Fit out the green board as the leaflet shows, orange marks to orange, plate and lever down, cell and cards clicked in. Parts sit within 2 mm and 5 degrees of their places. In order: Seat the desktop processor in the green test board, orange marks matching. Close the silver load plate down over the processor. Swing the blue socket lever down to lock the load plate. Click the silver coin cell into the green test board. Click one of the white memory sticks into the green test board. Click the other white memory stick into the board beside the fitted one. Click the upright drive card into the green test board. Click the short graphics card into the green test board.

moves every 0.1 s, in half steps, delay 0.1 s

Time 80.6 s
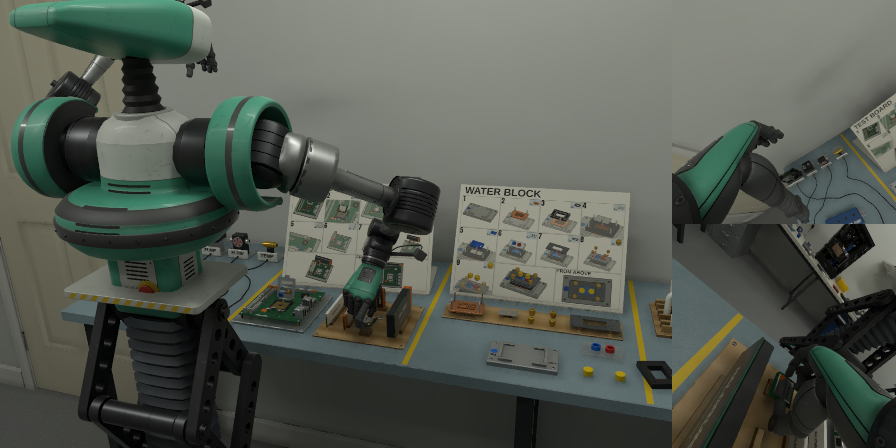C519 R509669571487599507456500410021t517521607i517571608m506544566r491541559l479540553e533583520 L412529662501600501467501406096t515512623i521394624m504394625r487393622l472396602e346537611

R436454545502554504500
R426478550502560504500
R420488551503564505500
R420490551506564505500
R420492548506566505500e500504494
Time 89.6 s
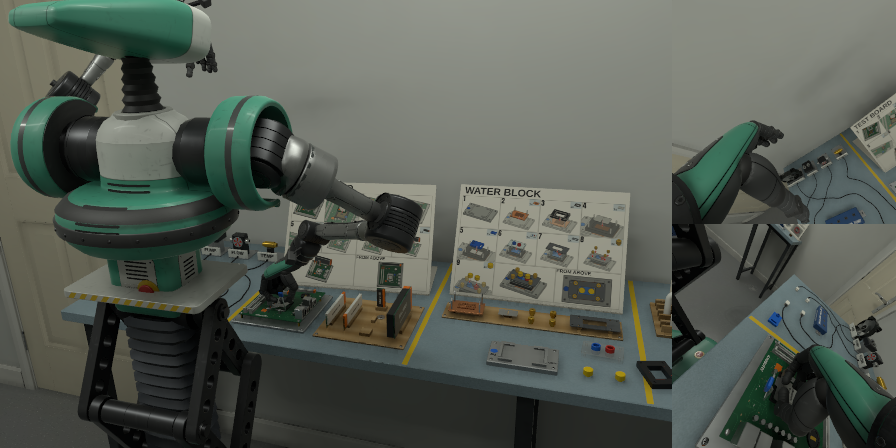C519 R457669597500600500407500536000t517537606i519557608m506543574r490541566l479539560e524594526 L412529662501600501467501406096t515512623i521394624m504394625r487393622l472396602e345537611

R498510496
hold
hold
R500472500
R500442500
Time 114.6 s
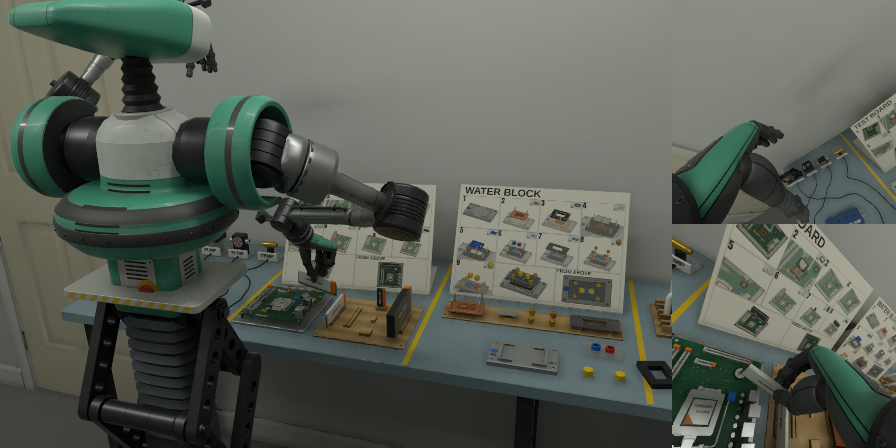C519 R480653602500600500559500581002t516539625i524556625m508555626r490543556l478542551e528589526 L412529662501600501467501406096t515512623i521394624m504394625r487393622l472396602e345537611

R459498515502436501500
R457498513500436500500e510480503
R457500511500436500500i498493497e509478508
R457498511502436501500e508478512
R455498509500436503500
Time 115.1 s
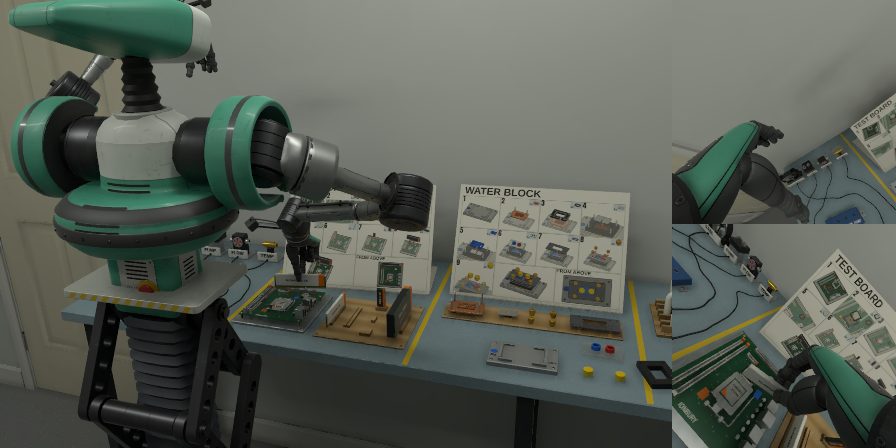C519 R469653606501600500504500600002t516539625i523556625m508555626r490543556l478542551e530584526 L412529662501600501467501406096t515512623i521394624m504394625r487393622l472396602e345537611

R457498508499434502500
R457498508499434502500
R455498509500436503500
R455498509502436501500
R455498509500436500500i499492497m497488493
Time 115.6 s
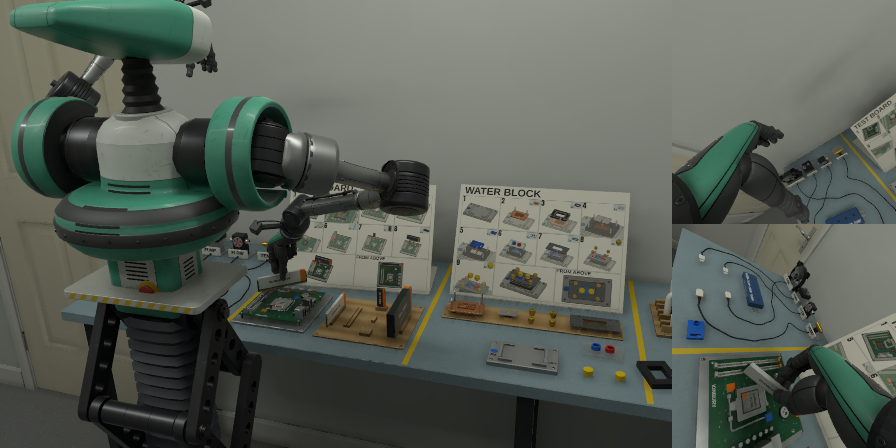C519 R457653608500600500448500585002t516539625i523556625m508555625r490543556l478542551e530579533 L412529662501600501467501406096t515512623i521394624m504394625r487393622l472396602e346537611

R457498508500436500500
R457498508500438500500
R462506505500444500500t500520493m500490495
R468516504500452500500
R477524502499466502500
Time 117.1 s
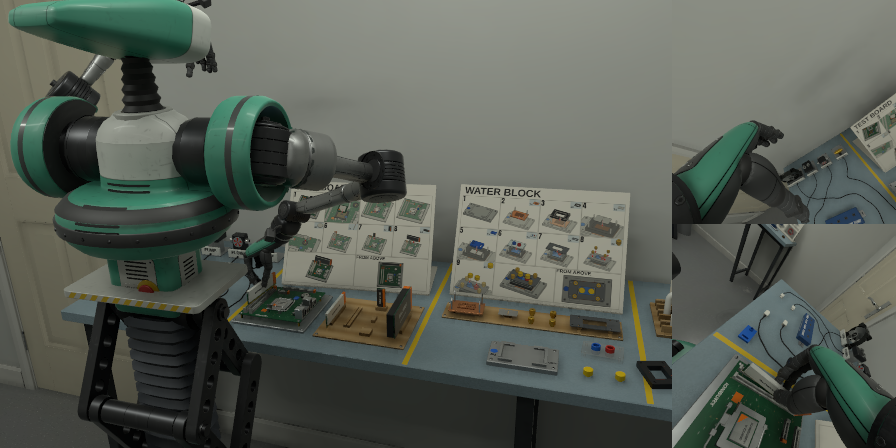C519 R444660610500600500407500536002t515539625i524556625m506554625r490543556l478542551e521577549 L412529662501600501467501406096t515512623i521394624m504394625r487393622l472396602e345537611

hold
R500500500498488499500
R501500498498478499500
R500500497498482499500t499519492i499493498m499489494
R501504498
R500506500
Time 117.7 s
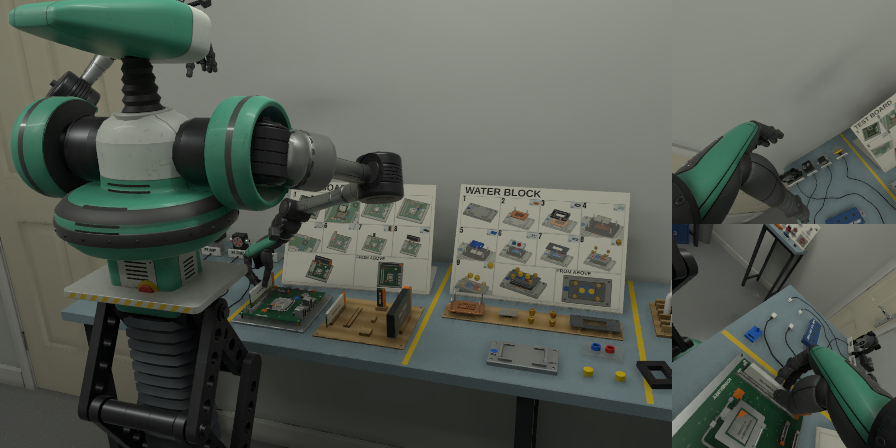C519 R444660610501600499404501526002t515539625i524556625m506554625r490543556l478542551e519578550 L412529662501600501467501406096t515512623i521394624m504394625r487393622l472396602e345537611

R500508500
R500508500
R500508500
R500508500
R500508500
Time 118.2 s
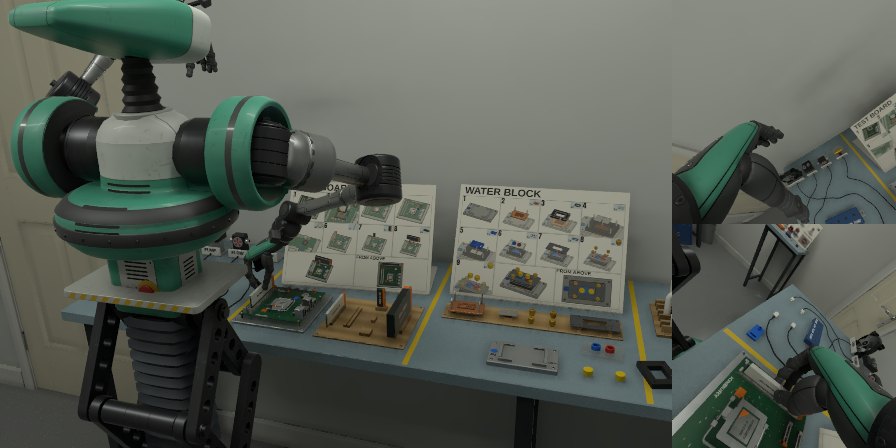C519 R444662610501600499403501526002t515538625i524556625m505554625r490543556l478542551e519579550 L412529662501600501467501406096t515512623i521394624m504394625r487393622l472396602e345537611

R500508500
hold
hold
hold
R503506500502510501500t501531486i497487495m500485492r500500501l500500501
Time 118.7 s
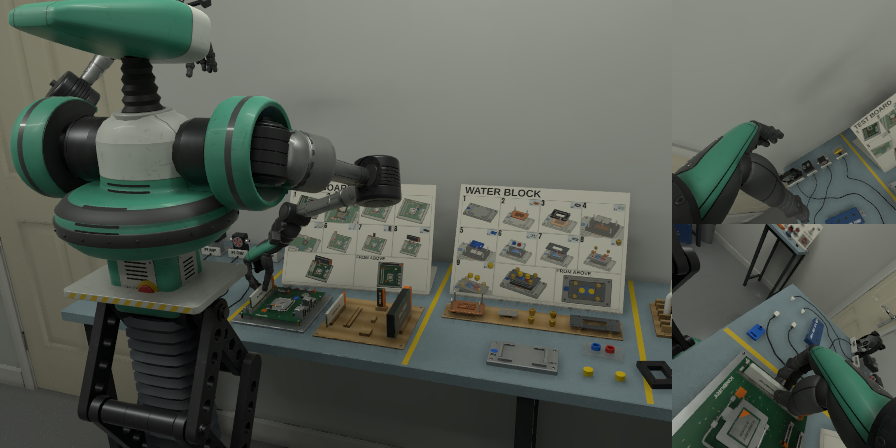C519 R444662610501600499403501526002t515538625i524556625m505554625r490543556l478542551e518580550 L412529662501600501467501406096t515512623i521394624m504394625r487393622l472396602e345537611

R501508498503520503500t505544474i496480490m499478486
R505514497502516501500t505545472i496479490m500477485
R508520496i497479489r500500499l501500500
R508526496t507544472i499478489
R510530495i498479489m499476484
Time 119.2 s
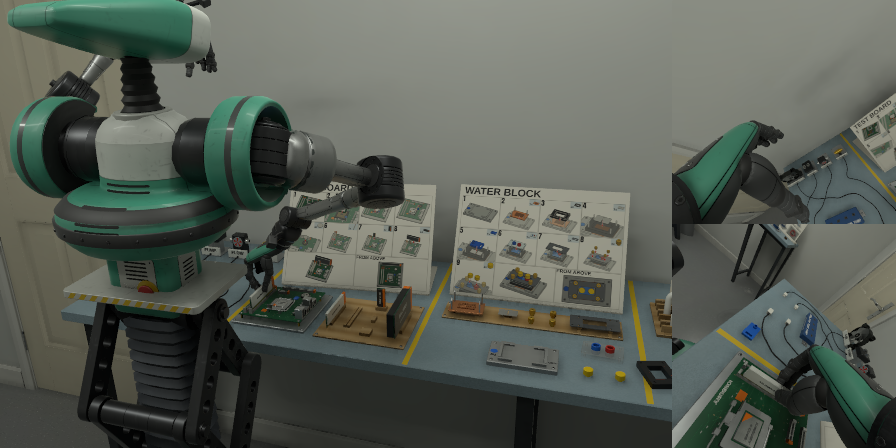C519 R444663610499600501406499535000t514540624i523555625m505555625r490543556l478542551e520580549 L412529661501600501467501406096t515512623i521394624m504394625r487393622l472396602e345537611

R511534491t508545471m499478487
R511534491498500499500
R509532489
hold
hold
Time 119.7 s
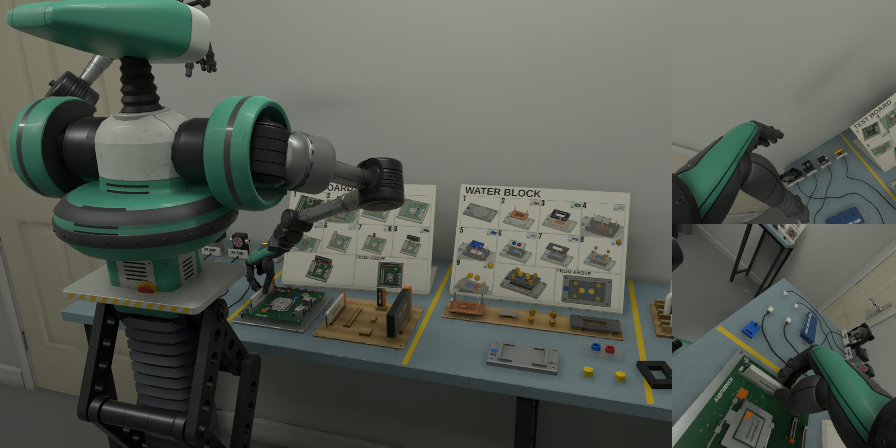C519 R445664610498600502406498535000t515540624i523555625m506555625r490543556l478542551e520581548 L411529661501600501467501406096t515512623i521394624m504394625r487393622l472396602e345537611

R505520494t507542474i496480491m499479488
R501508496t505536481i497484493m499482491l500500499e498496506
R498500499t504532484i497486494m499484492e498492509
R496494499t504529487i497488495m500486493
Rt503526488i498489495m499487493
R497494497t502525489i498490496m496488494
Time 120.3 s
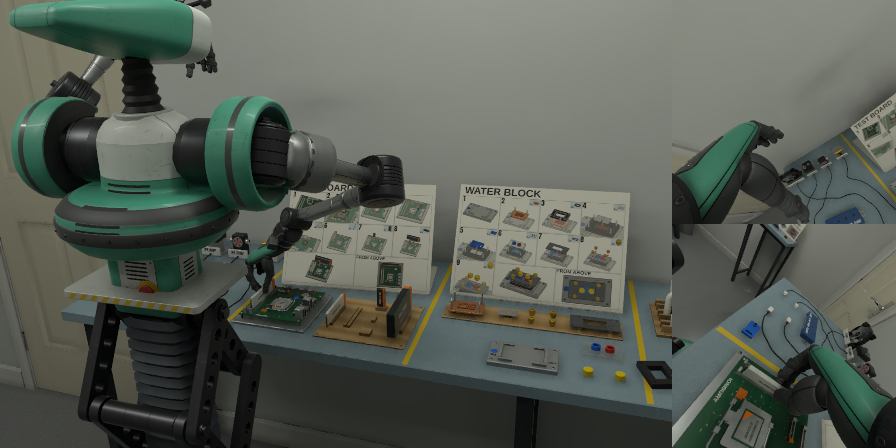C519 R445664610499600500406499535001t516539625i523555625m509555625r490543556l478542550e520580549 L412530662501600501467501406096t515512623i521394624m504394625r487393622l472396602e346537611

Rt502524490i498491497
Rt502523491m498489495
Rt503522491i499491497
Ri499492497
R498496499t502517494i499494498m499492496
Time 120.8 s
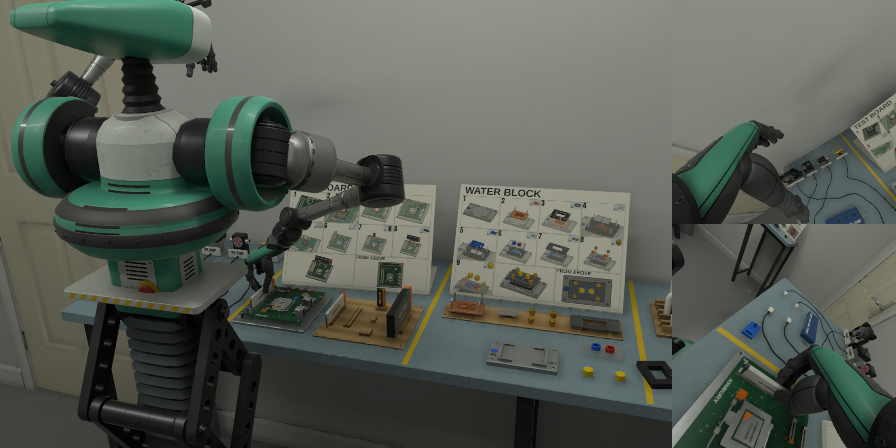C519 R445664610499600500406500535002t515539625i523555625m506555626r490543556l478542550e520580549 L412529662501600501467501406096t515512623i521394624m504394625r487393622l472396602e346537611

R498498499t500506498i499498499m499497499
Rt499500500i499500500m499500500
R498500499t500499500i500501500m500501500
Rt500499500i500502500m500502500
R501498498t500499500i500503500m500503500
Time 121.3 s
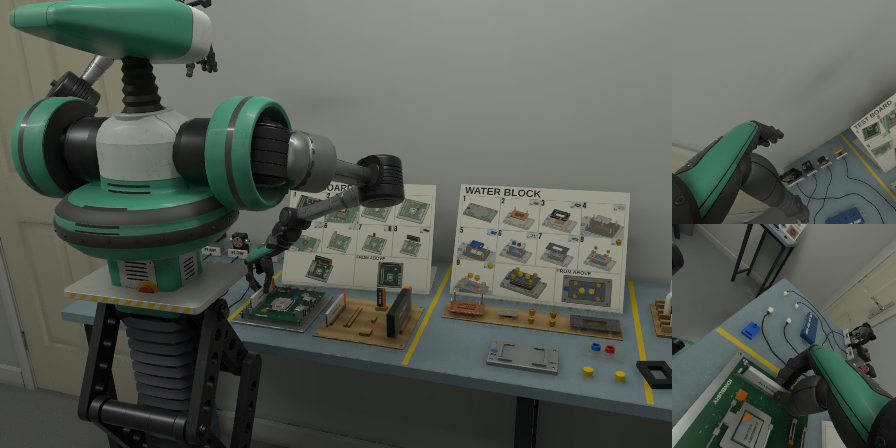C519 R444664610499600500406499535005t514536625i523556625m506556626r490543556l478542550e519580549 L412529662501600501467501406096t515512623i521394624m504394625r487393622l472396602e346537611

R501492498t500495499i500506500m500506500r500499501l500499501
R502480501i500504500r500499502l501497503
R502470501t501497499r500498506l500499504
R500472500i501500500r500499504l501499503
R498482499l501500506
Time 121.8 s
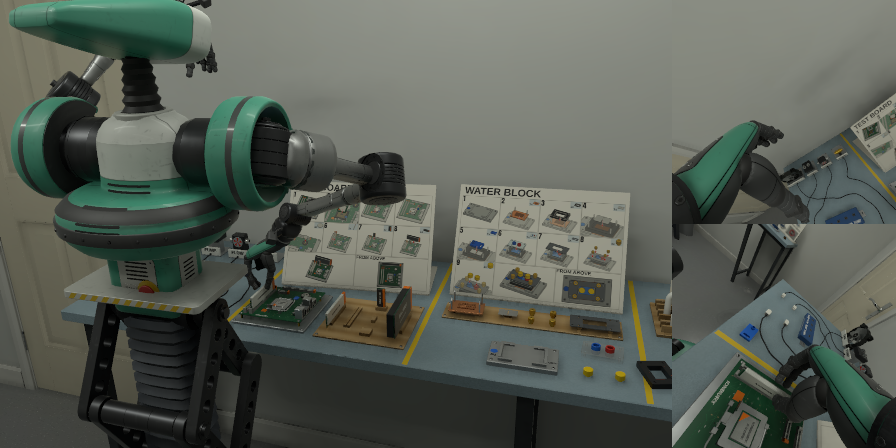C519 R445660610499600500406499535016t514531624i523562625m506562626r490541558l478540553e521578549 L412529662501600501467501406096t515512623i521394624m504394625r487393622l472396602e346537611

R500490500r500498503l501499504
Rr500498503l500500504
Rr500499503l500500502
Rr500500502
R504500498t500497500i500503500m500502499
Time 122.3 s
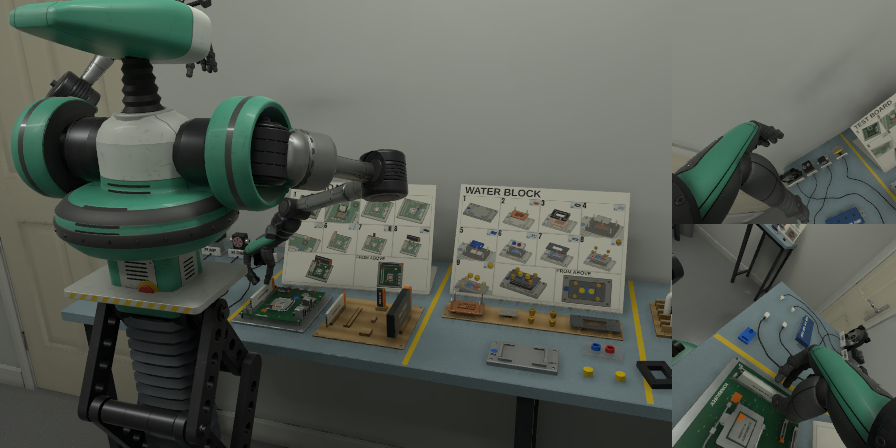C519 R444657610499600500406499535015t515532624i524561625m506562626r490539564l478539559e521577549 L412529662501600501467501406096t515512623i521394624m504394625r487393622l472396602e346537611

R527498489r500501501
R555494481r500501501
R584496475500502500500r500501501e542484447
R601498468e546482437
R609500464e544484430
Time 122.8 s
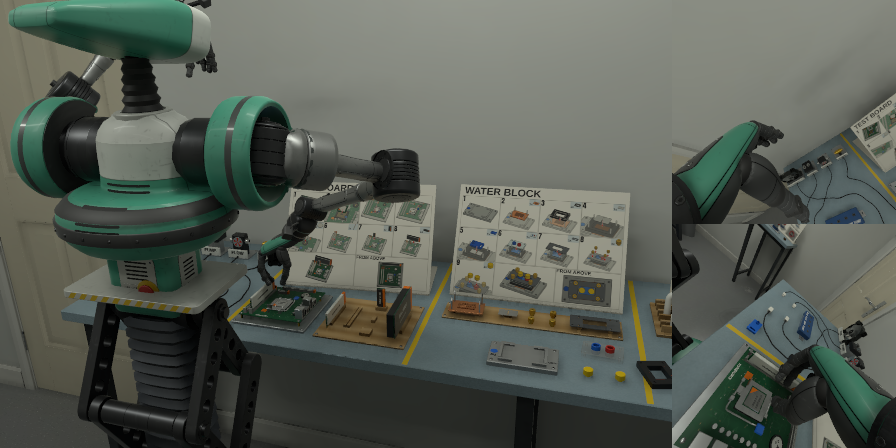C519 R457657606500600500407499536020t515529624i524564625m506564625r490540566l478539560e527575542 L412529662501600501467501406096t515512623i521394624m504394625r487393622l472396602e346537611

R608500463498500499500
R607500467
R601502468
R587508472
R566516477
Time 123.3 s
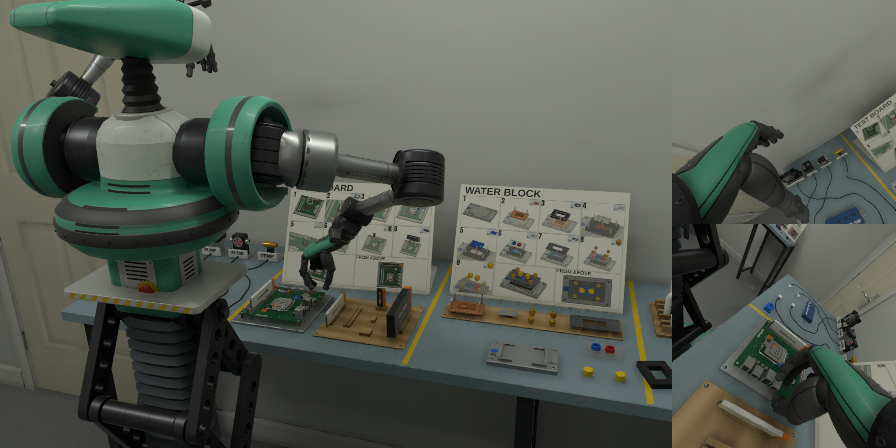C519 R484657597500600500407500536020t515529624i524564625m506564625r490540566l478539560e536572523 L412529662501600501467501406096t515512623i521394624m504394625r487393622l472396602e346537611

R539526488
R517530496
R503520500
hold
hold
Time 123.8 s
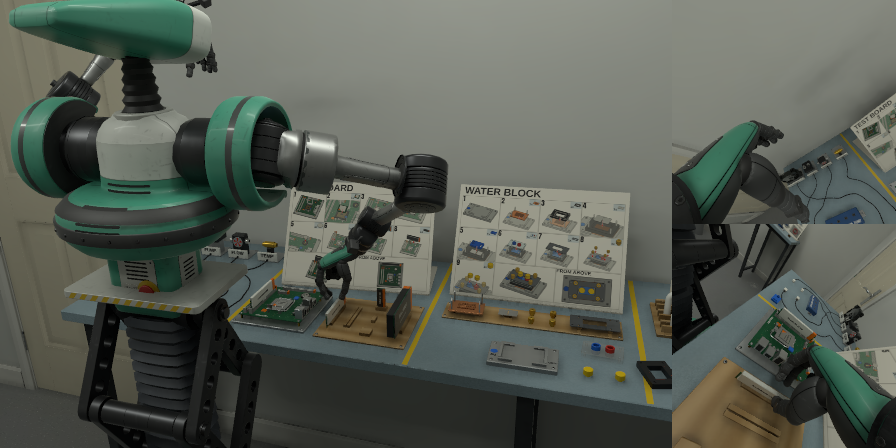C519 R492662594499600500407500536020t515529624i524564625m506564625r490540566l478539560e536573519 L412529662501600501467501406096t515512623i521394624m504394625r487393622l472396602e346537611

hold
hold
R498510499e499498507
R497520497
R497524500
R498520499
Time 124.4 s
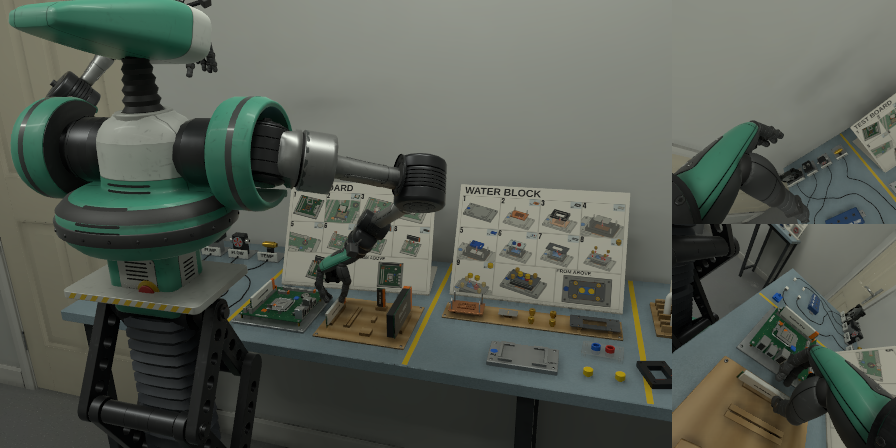C519 R491665594500600500407500536020t515529624i524564625m506564625r490540566l478539560e536573521 L412529662501600501467501406096t515512623i521394624m504394625r487393622l472396602e346537611

R498512499499500502500
hold
hold
hold
Rt500505500i500495500m500496500
hold
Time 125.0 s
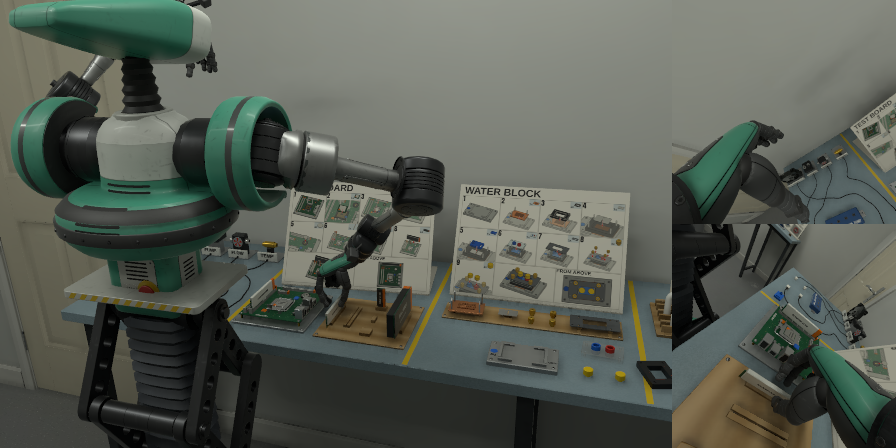C519 R491667594499600499407499536020t515529624i524564625m506564625r490540566l478539560e535575521 L412529662501600501467501406096t515512623i521394624m504394625r487393622l472396602e346537611

Ri500495500m500496500
Rt500504500i500495500m500496500
Ri500495500m500496500
Rt500504500i500494500m500496500
Rt500504500i500494500m500496500
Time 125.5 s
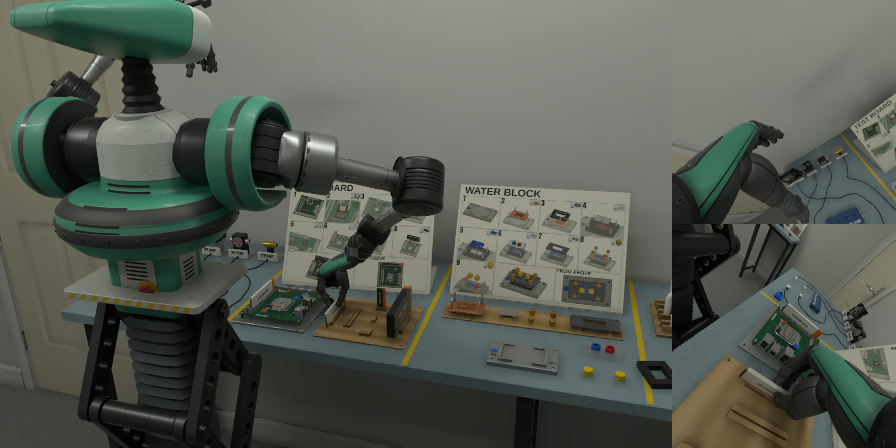C519 R491667594499600499407499536006t515535624i524556626m506557625r490540566l478539560e535575521 L412529662501600501467501406096t515512623i521394624m504394625r487393622l472396602e346537611

Rt500499500i499499499m500496500
Ri499500499m500495500
Rt500505499i499496499m500499500
Rt501514496i499492498m500498498r500500498l500500498
Rt502520493i498489496m500495496r500500497l501500497
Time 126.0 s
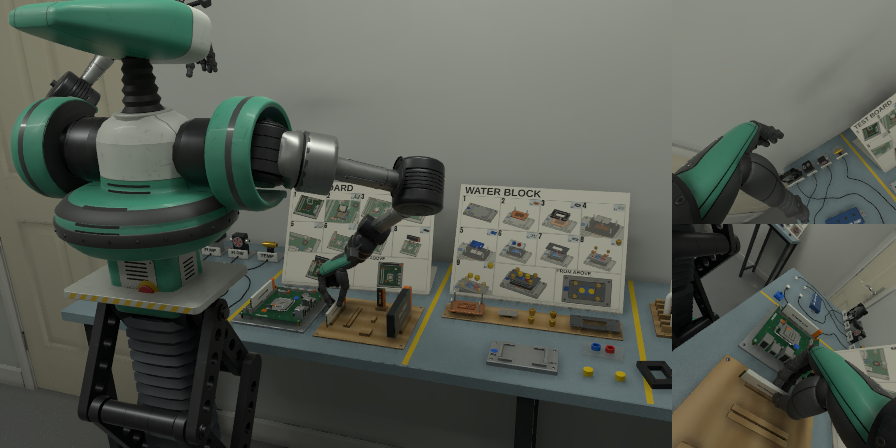C519 R491667594499600499407499536004t515535625i524553626m506554626r490540566l478539560e535575521 L412529662501600501467501406096t515512623i521394624m504394625r487393622l472396602e346537611

Rt502521492i497489495m500493495r500500497
Ri497489496r500500497l501501497
Rm499493497r500500497
Rt502519493i497488496r500500497l500500498
Rr500500497l500500498
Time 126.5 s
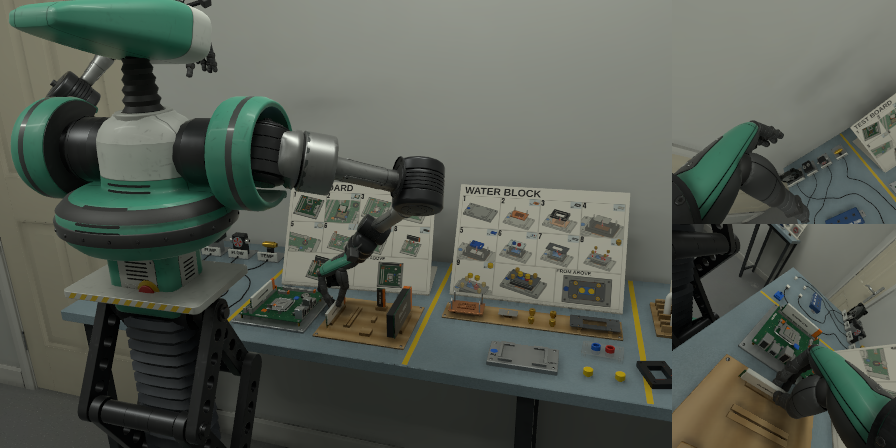C519 R491667594499600499407499536002t515537624i525553626m507554625r490540561l479540555e535575521 L412529662501600501467501406096t515512623i521394624m504394625r487393622l472396602e346537611

R500484500
R502454501r500501497l500501498
R499424504
R493402505
R474402515i496489495r500501499l500501499
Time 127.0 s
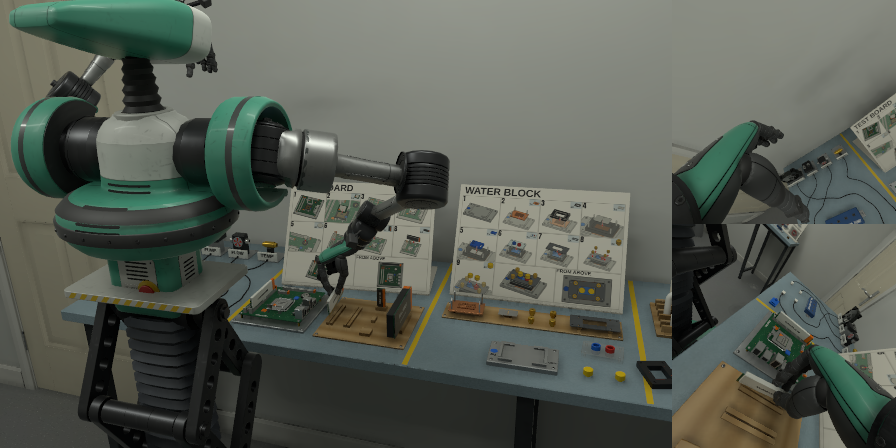C519 R491657594499600499407499536002t515536624i525552626m506554625r490541557l478541552e537572519 L412529662501600501467501406096t515512623i521394624m504394625r487393622l472396602e346537611

R449420530500500497500e501472524
R423448542498500496500e489486556
R406474549t504520493r499501499l500500499e479500571
R397494547498500499500e470508579
R395500540500500497500e463506581
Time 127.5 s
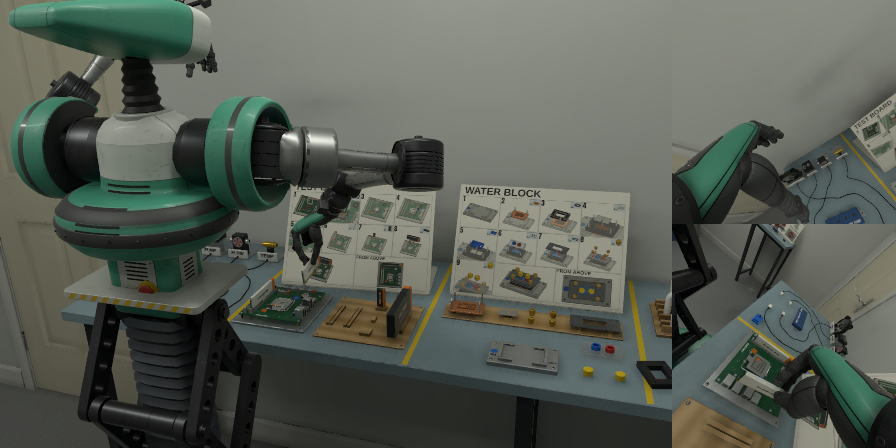C519 R474642603501600499407502536002t515536624i524552626m506554625r490542556l478542551e536567527 L412529662501600501467501406096t515512623i521394624m504394625r487393622l472396602e346537611

R393500530501500496500
R390498522500500497500
R395512516500500497500
R406532515500500497500e447516563
R431552510e453524546
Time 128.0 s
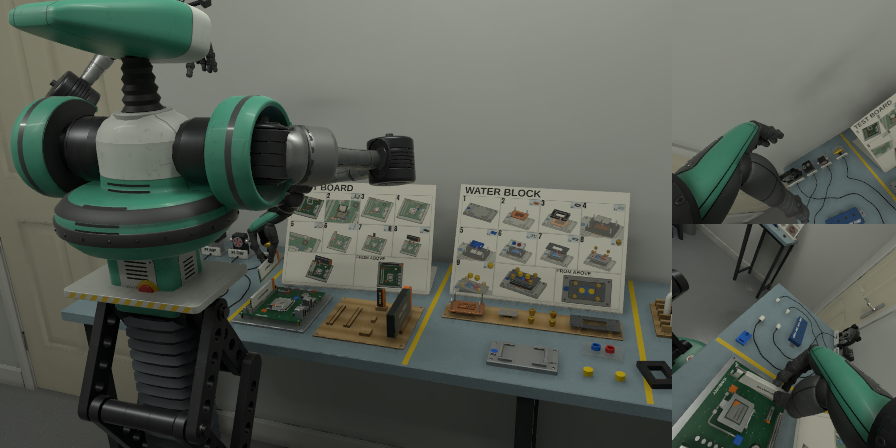C519 R447644611505600497407506536002t515537624i524552626m506554625r490542556l478542551e525569547 L412529662501600501467501406096t515512623i521394624m504394625r487393622l472396602e345537611

R462562505e467530524
R489560501e479530509
R500546500
R501528498
R501512498
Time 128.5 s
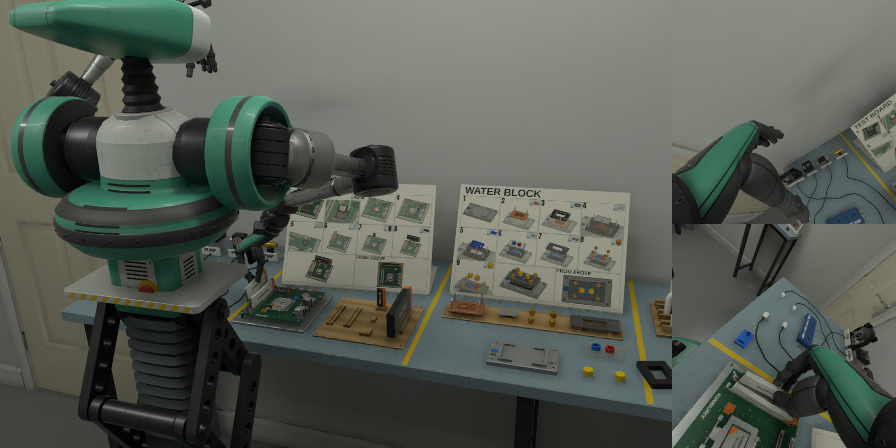C519 R440658612505600497407506536002t515537624i524552626m506554625r490542556l478542551e517575554 L412529662501600501467501406096t515512623i521394624m504394625r487393622l472396602e345537611

hold
hold
hold
hold
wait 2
R498500499500508503500
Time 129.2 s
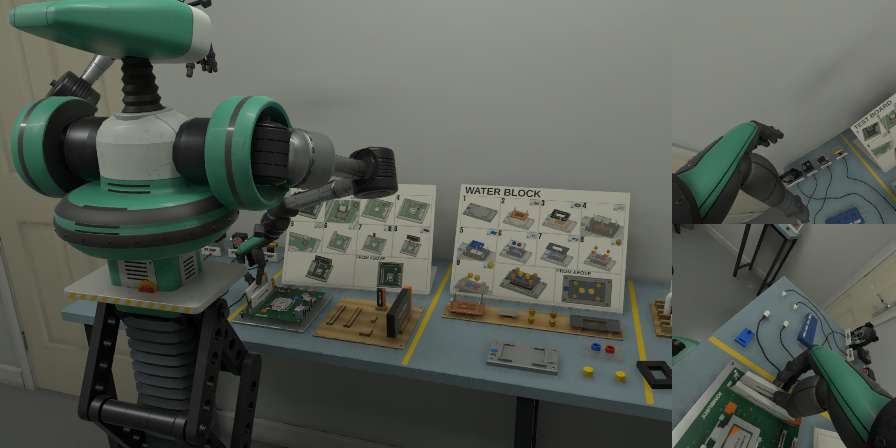C519 R440659612505600497407506536002t515537624i524552626m506554625r490542556l478542551e517576554 L412529662501600501467501406096t515512623i521394624m504394625r487393622l472396602e345537611

R498502499499514504500
R498502499499510504500
R498504499t505519493i497487495r500501500
R498506499
R498508499
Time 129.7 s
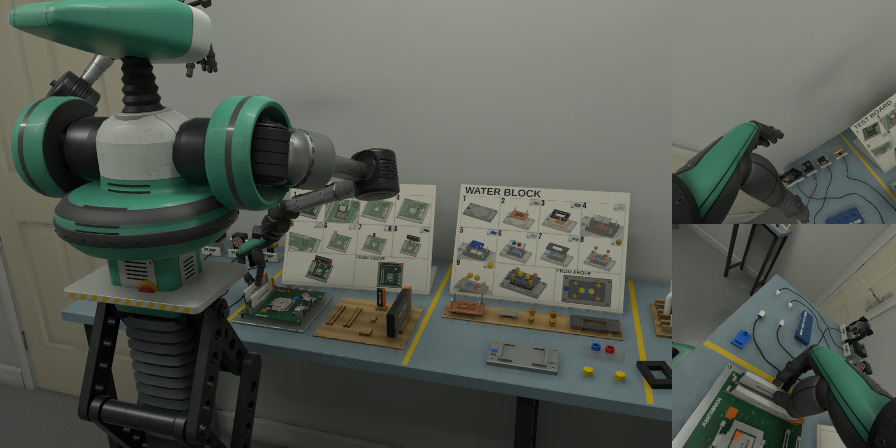C519 R440659612502600497409504542002t515536625i525552626m506554625r490543556l478542551e517577553 L412529662501600501467501406096t515512623i521394624m504394625r487393622l472396602e345537611

R500508500
R500510500
R501510498
R501510498
R501510496
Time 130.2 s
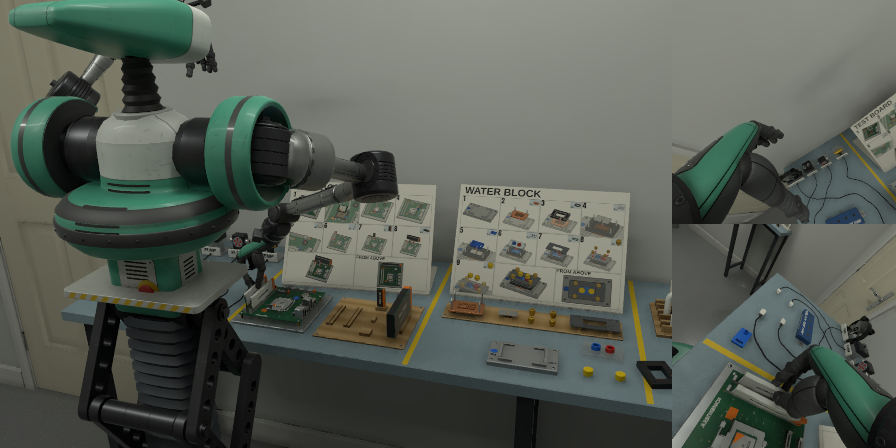C519 R439661612502600497409503542001t515536625i526551626m506554625r490543556l478542551e517578553 L412529662501600501467501406096t515512623i521394624m504394625r487393622l472396602e345537611

hold
hold
R501502498
R501498498t505519493i494487494
R501494498
R501490498500502500500
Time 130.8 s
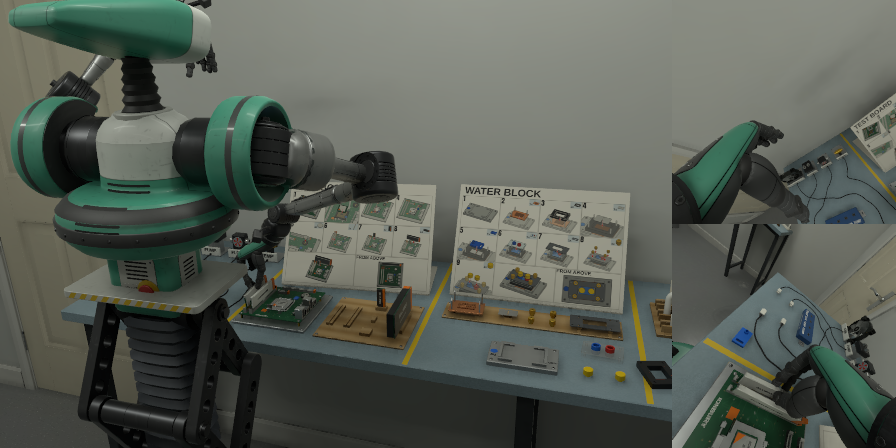C519 R439661612503600497409504541002t515536625i525552626m506554625r490543556l478542551e517578553 L412529662501600501467501406096t515512623i521394624m504394625r487393622l472396602e345537611

R500486500
R499482502
R499480502i499488495
R501488498
hold
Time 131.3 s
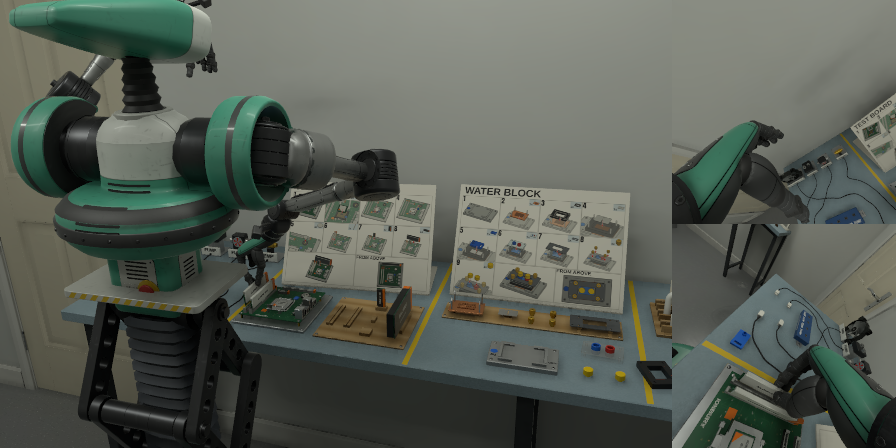C519 R440659612502600497409503542002t515536625i522552626m506554625r490543556l478542551e517577553 L412529662501600501467501406096t515512623i521394624m504394625r487393622l472396602e345537611

hold
R500500500
hold
hold
R501500498502498507500
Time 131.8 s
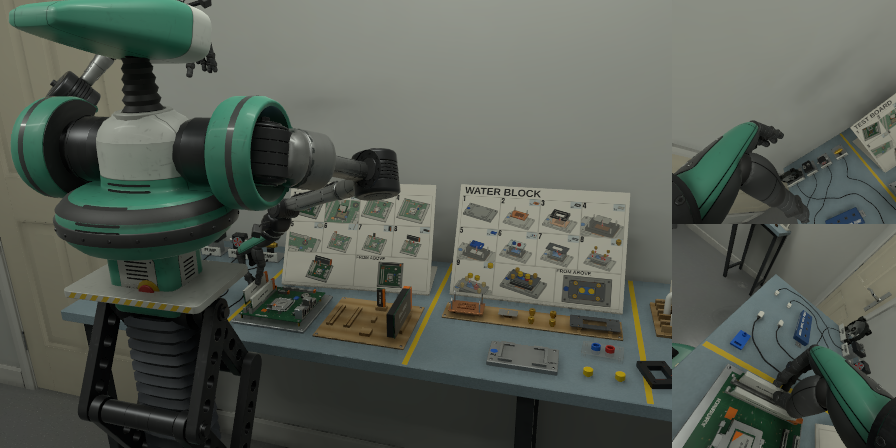C519 R440658612503600497409504542002t515536625i523552626m506554625r490543556l478542551e518577553 L412529662501600501467501406096t515512623i521394624m504394625r487393622l472396602e345537611

R504500498504498511500
R504502498504500508500
R501504498502500504500
R500506500
R500506500
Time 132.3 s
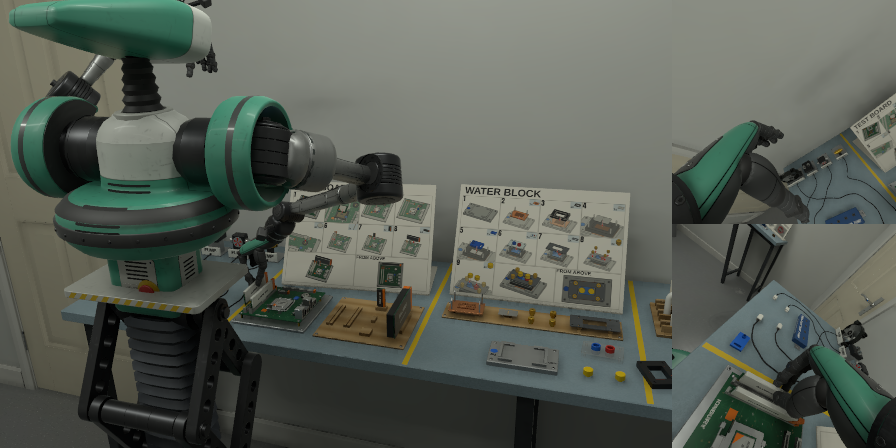C519 R440659611497600499409498542002t515536625i523552626m506554625r490543556l478542551e519579550 L412529662501600501467501406096t515512623i521394624m504394625r487393622l472396602e345537611

R500508500
R500510500
R500510500
R498510499
hold
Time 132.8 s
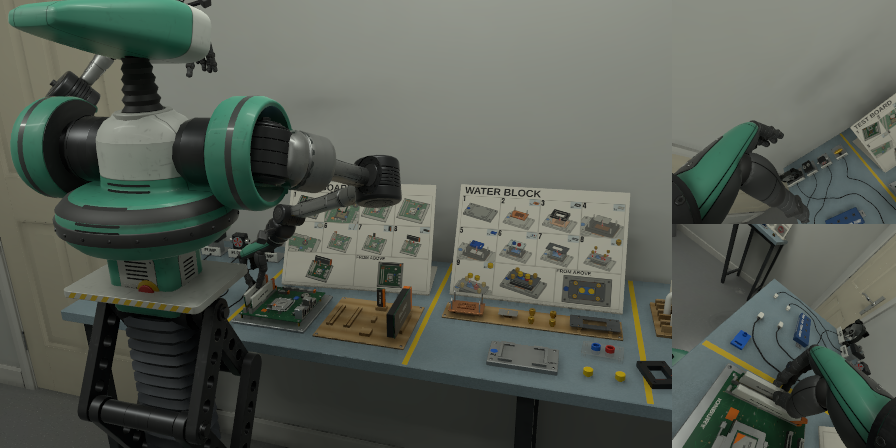C519 R440661612497600499409497542002t515536625i523552626m506554625r490543556l478542551e518580550 L412529662501600501467501406096t515512623i521394624m504394625r487393622l472396602e345537611

R501508498
hold
hold
R500504500t503514495i498490496m499495497
R500502500t501505499i499497499m500498499
R500500500t500499500i500501500m500501500
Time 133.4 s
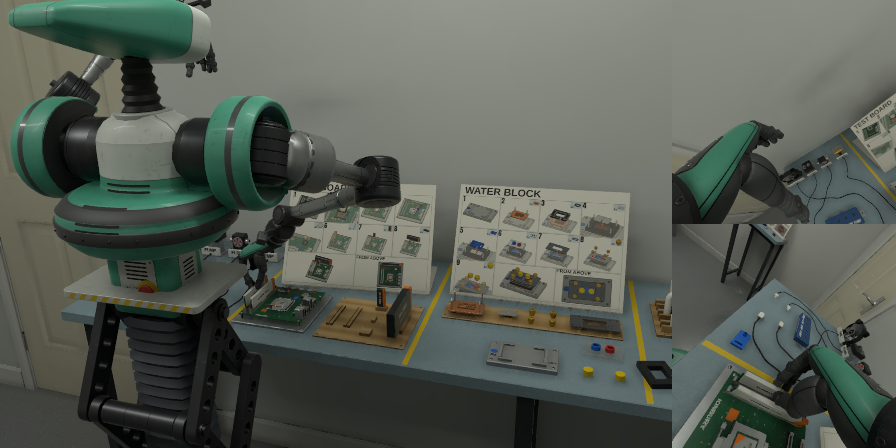C519 R440661612497600499409497541002t515536625i524552626m506554625r490543556l478542551e518580550 L412529662501600501467501406096t515512623i521394624m504394625r487393622l472396602e345537611

R499498502t500499500i499501500m500501500
R497496500t500498500i500502500m500502500
R497492500t500498500i500502500m500502500
R500484500t500496500i500506500m500504500r500499501l500499501e505486504
R500478500t500498499i500506499r500500503
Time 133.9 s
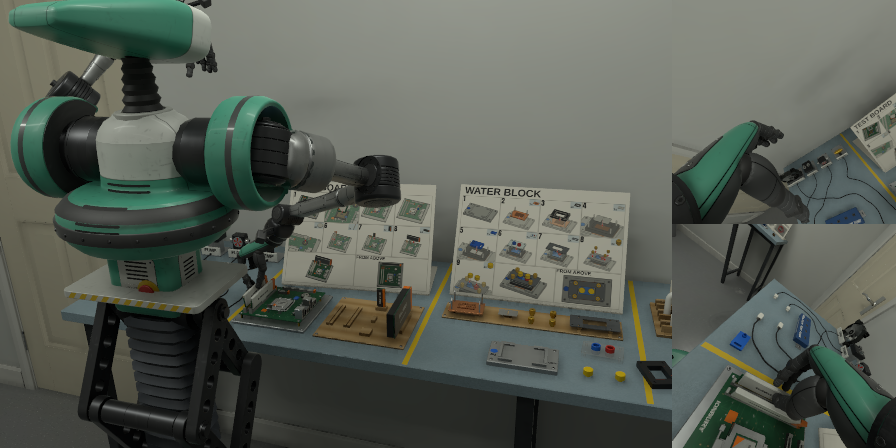C519 R439660612497600499409498542008t515533625i523555626m506557625r490543556l478542551e518580550 L412529662501600501467501406096t515512623i521394624m504394625r487393622l472396602e345537611

R500480500t500500499r500499504l501498505
R501488498t500502500m500501500r500497504l501499504
Rr500498506
Rr500500504l500500502
Rr500500504
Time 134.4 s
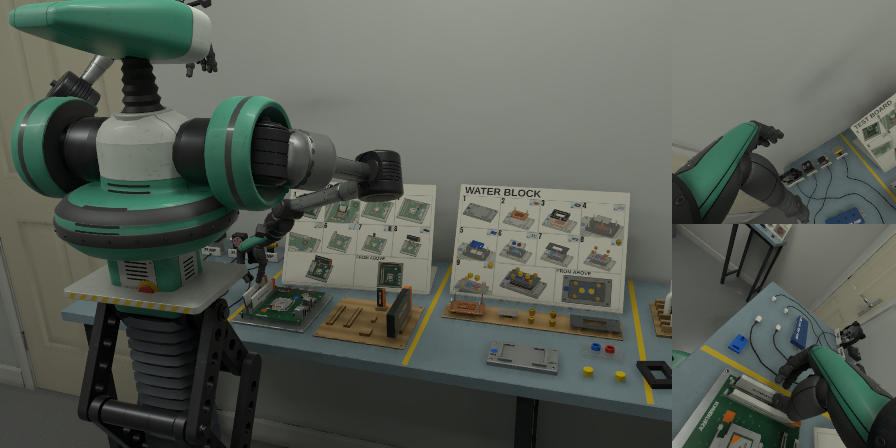C519 R439657612497600499409498542012t515533625i523561625m506560625r490540563l478540555e519577551 L412529662501600501467501406096t515512623i521394624m504394625r487393622l472396602e346537611

Rl500500502
R498500499500502500500t500497500i500502500m500503500
R497496500498516499500t500495500i500505500m500505500r500500501l501500502
R496492499497534495500i500504500
R497490497495550493500
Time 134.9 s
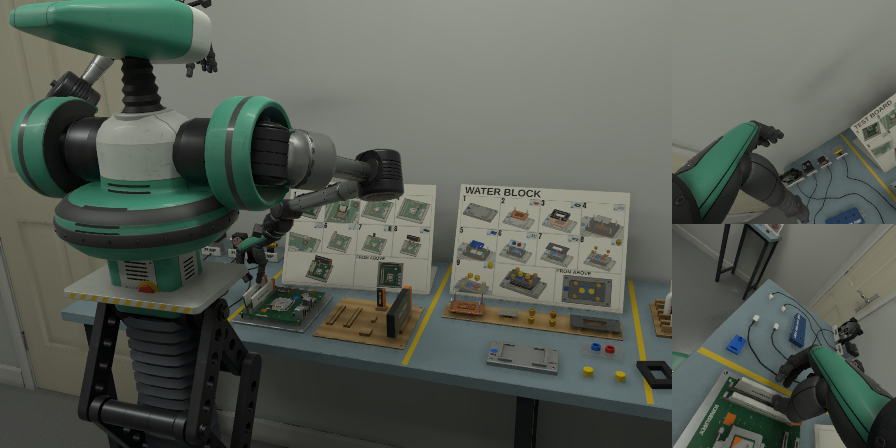C519 R439657612498600498413499548019t515530625i523564625m506564625r490540566l478539558e519577551 L412529662501600501467501406096t515512623i521394624m504394625r487393622l472396602e346537611

R495490496494560492500m500501500l500500501
R494490498492564494500
R494492500494566495500
R496494502493566496500
R496498502491566495500
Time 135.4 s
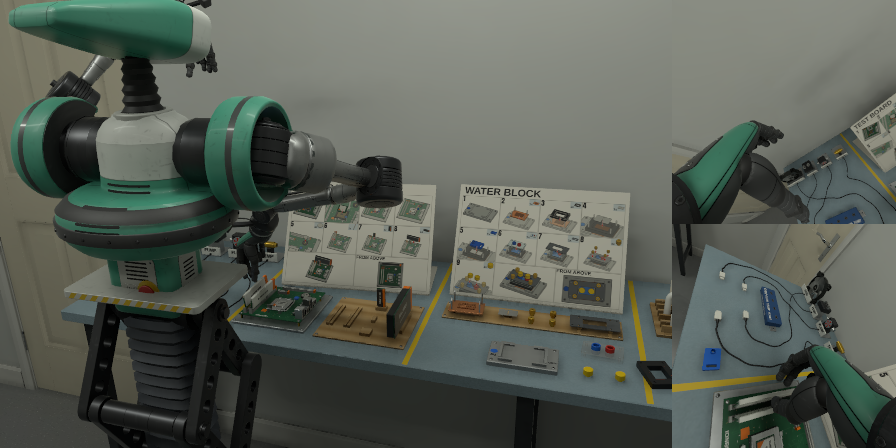C519 R438655611501600492450507587022t515528625i523565625m506565625r490540566l478539559e519580549 L412529662501600501467501406096t515512623i521394624m504394625r487393622l472396602e346537611

R494500500490566497500e471526512
R496502499490564497500
R497502500490562499500
R496502499490558499500
R498502499491550498500
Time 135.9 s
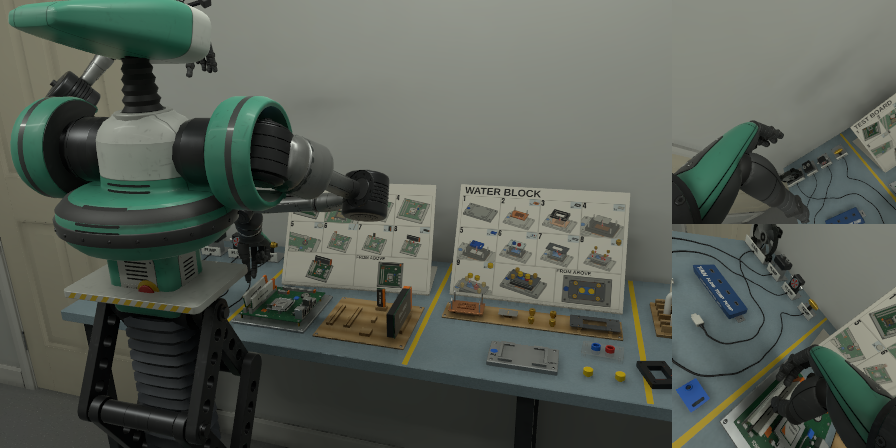C519 R437655611496599484506516599022t515528625i523565625m506565625r490540566l478539559e512588551 L412529662501600501467501406096t515512623i521394624m504394625r487393622l472396602e346537611

R498502499493540496500e474510515
R498500499494530498500
R497500500497520500500
R500500500498510499500
hold
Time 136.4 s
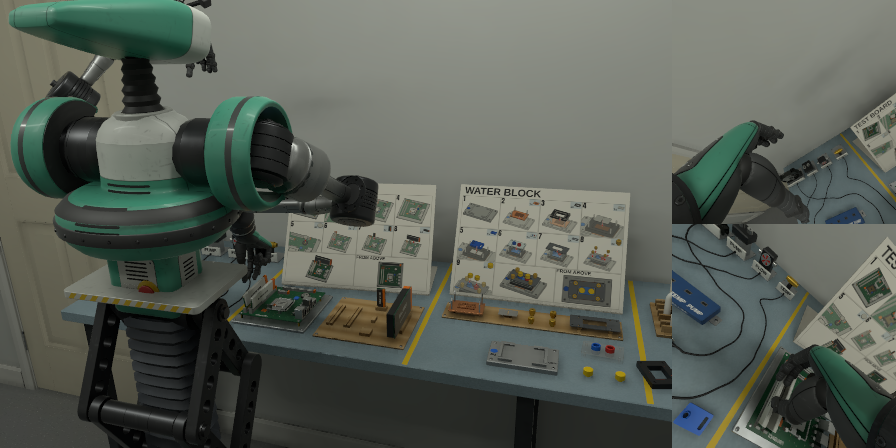C519 R437655611491598481534521592022t515528625i523565625m506565625r490540566l478539559e506591554 L412529662501600501467501406096t515512623i521394624m504394625r487393622l472396602e346537611

hold
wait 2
R500506500
R500512500501502498500
R501514498
R503510500
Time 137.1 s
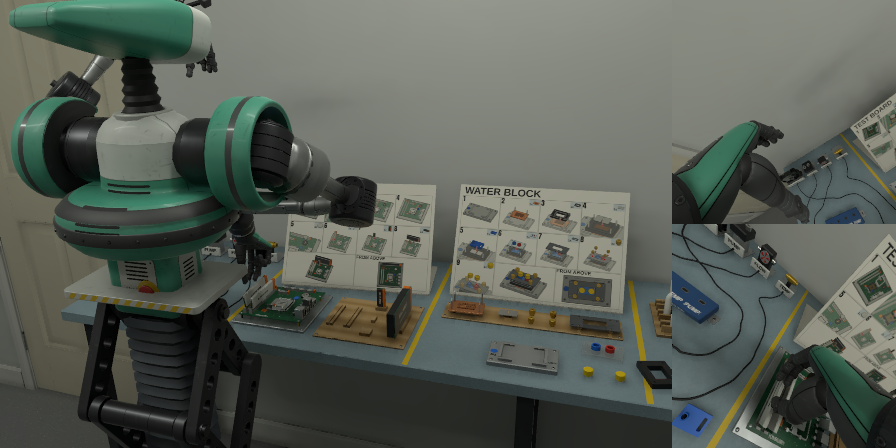C519 R437656611492598481535521591022t515528625i523565625m506565625r490540566l478539559e505592554 L412529662501600501467501406096t515512623i521394624m504394625r487393622l472396602e346537611

R504506498
R507502498
R508500496
R507502498
R504508498
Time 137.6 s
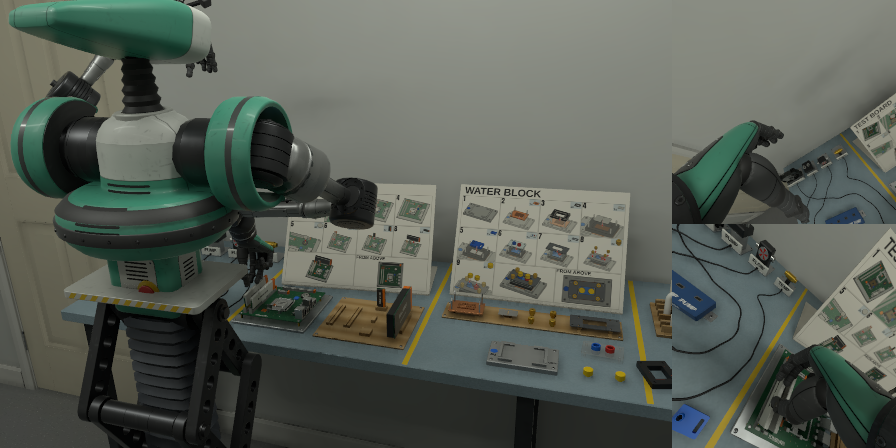C519 R438658611493598481535520591022t515528625i523565625m506565625r490540566l478539559e506592553 L412529662501600501467501406096t515512623i521394624m504394625r487393622l472396602e346537611

R503516500
R501520498
R503522497m500504502
R504524495m501506504
R504526493
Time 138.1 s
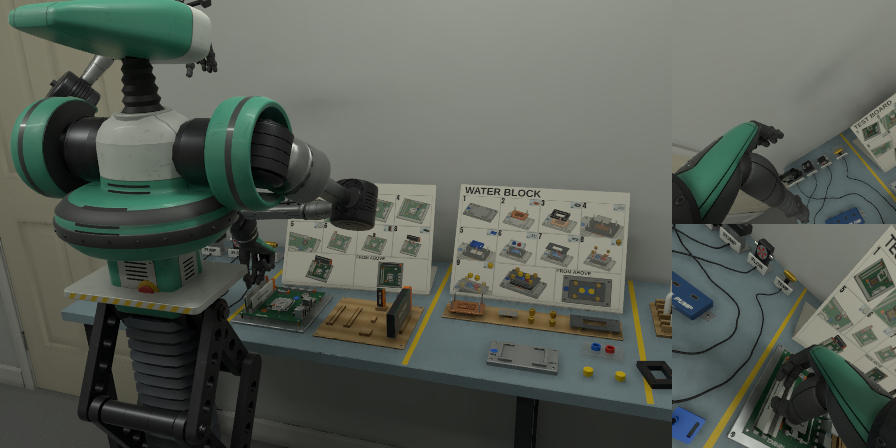C519 R439659611493598482535519592019t515528625i523565625m506560622r490540566l478539559e506593553 L412529662501600501467501406096t515512623i521394624m504394625r487393622l472396602e346537611

R502524491m501510506
Rm501512507
Rm501514508
Rm501516508
Rm501517509
Rm501519509
R499524492m501520509
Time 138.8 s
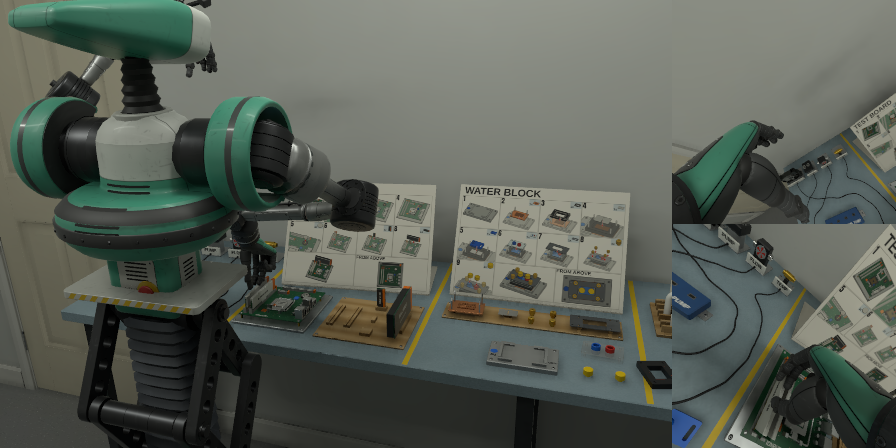C519 R440660612493598483535518592019t515528625i523565625m506559622r490540566l478539559e506593552 L412529661501600501467501406096t515512623i521394624m504394625r487393622l472396602e346537611

R502528491m501522509
R502534491m501523509
Rm501524510
Rm501526510
Rm501527510
Rm501528510
Rm501529510
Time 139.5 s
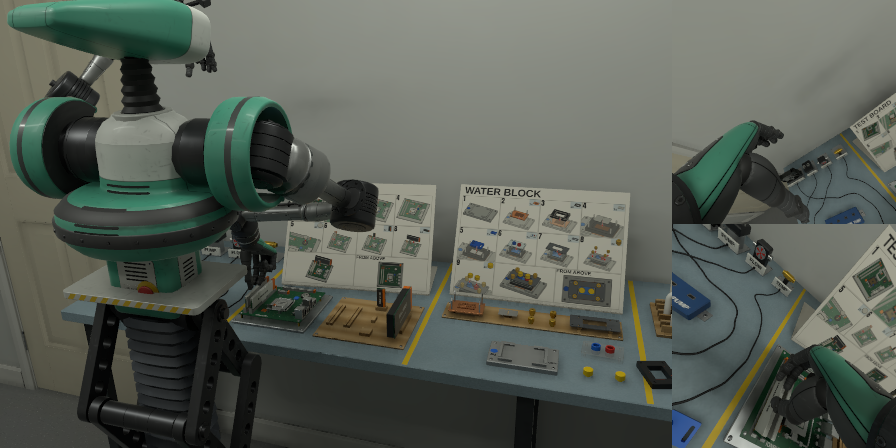C519 R440660612493598484535518592018t515528625i523565625m506558621r490540566l478539559e506593552 L412529661501600501467501406096t515512623i521394624m504394625r487393622l472396602e346537611

Rm501530510
Rm501531509
R503538490m501532509
R505542491m501533509
Rm501534509
Rm501535509
Rm501536509
hold
